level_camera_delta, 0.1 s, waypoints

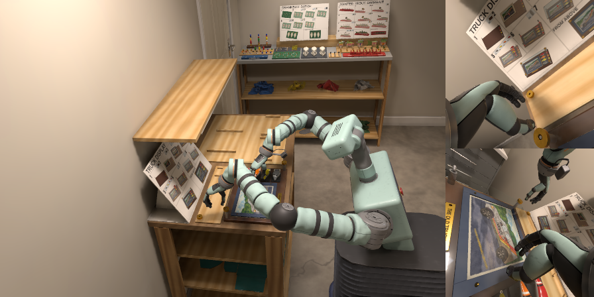R 61 1019 1360, -1 100 0, -88 -1 -47, 30, tips 13 20 103, 20 63 105, 5 62 105. L -126 995 1179, 1 100 -1, 100 -1 -2, 35, tips 13 -15 104, 21 -63 105, 5 -63 105. Base. Camera 1085, -5 53 85, 100 10 0

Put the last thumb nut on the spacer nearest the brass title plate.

R499510502501501499503t500497501i500498500m500500500 L440530510500517500499t500500500i500500500m500500500 B500500500
